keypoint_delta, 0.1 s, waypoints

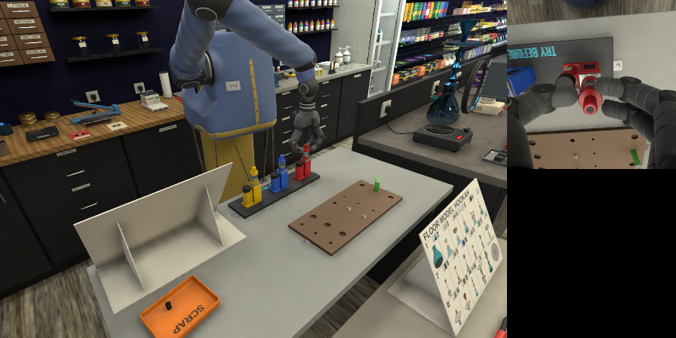R 193 505 1067, 0 100 0, 86 0 51, 22, tips 0 -27 158, 15 13 157, -15 23 160. Base. Camera 640, -3 48 88, 100 5 0

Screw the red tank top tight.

R502500497515499474485499525t500500501i500515502m500501500 B500500500
